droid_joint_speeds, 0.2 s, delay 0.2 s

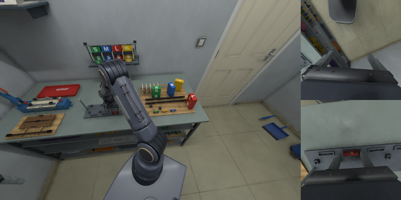R joints 4 41 -22 94 -10 39 44, 483 -365 49, 2 -3 -100, 84 55 0, 59. L joints -15 12 2 98 -20 77 24, 409 175 302, 0 0 -100, 0 100 0, 110. Torso joints 566. Base. Head -63 49. Camera 8 -70 737, 29 -59 -75, -89 -45 0

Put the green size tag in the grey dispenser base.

[-0.03, -0.44, -0.12, 0.55, -0.12, -0.15, -0.07, 0.43, 0.00, 0.00, 0.00, 0.00, 0.00, 0.00, 0.00, 0.00, 0.000, 0.000, 0.000, 0.00, 0.00, 0.00]
